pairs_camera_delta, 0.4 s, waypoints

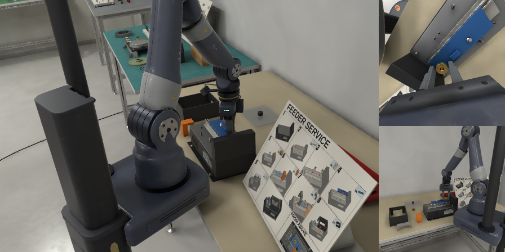R 136 18 1308, 9 87 48, 22 -49 84, 35. Base. Camera 1629, -10 -87 -48

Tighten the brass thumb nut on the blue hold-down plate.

position x=+0 y=+0 z=-1 rotation rx=-1.7 ry=-15.2 rz=-8.4 grip=-35 | base forward=+0 left=+0 turn_left=+0.0
